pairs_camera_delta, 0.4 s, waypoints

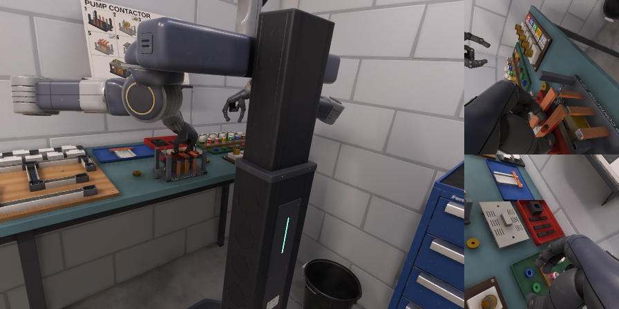R 7 -160 1161, -9 95 31, -96 -17 22, 37, tips 15 21 124, 24 73 126, 6 73 125, -10 40 66, -22 39 59. L -184 -14 947, -38 69 62, -76 15 -63, 12, tips 15 -28 124, 15 -65 126, 6 -45 63, -10 -43 56, -22 -41 51. Base. Camera 390, 9 -95 -31

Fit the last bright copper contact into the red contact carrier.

R: position x=+0 y=+0 z=+0 grip=+1 thumb thumb_x=+0 thumb_y=-1 thumb_z=+0 index index_x=+0 index_y=+0 index_z=+0 middle middle_x=+0 middle_y=+0 middle_z=+0 ring ring_x=+0 ring_y=+0 ring_z=+0 little little_x=+0 little_y=+0 little_z=+0 | L: position x=-7 y=-38 z=-6 rotation rx=+0.2 ry=-2.9 rz=-1.0 grip=+1 thumb thumb_x=+1 thumb_y=+1 thumb_z=+0 index index_x=+0 index_y=+0 index_z=+0 middle middle_x=+0 middle_y=+0 middle_z=+4 ring ring_x=+0 ring_y=+1 ring_z=+4 little little_x=+1 little_y=+3 little_z=+3 | base forward=+0 left=+0 turn_left=+0.0
